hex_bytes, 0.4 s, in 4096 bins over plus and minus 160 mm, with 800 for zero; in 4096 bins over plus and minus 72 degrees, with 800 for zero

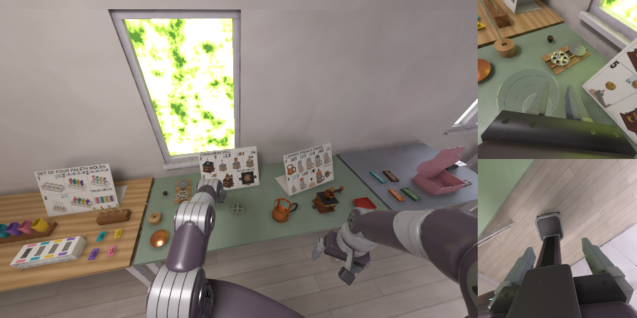R 288 581 196, 0 100 0, 93 0 -37, 94. L -239 863 648, -65 63 43, 56 1 83, 34. Base. Camera 1866, 0 65 76, 100 0 0

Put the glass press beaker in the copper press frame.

8008008008008008000008008048067FA8077F8F59800800800
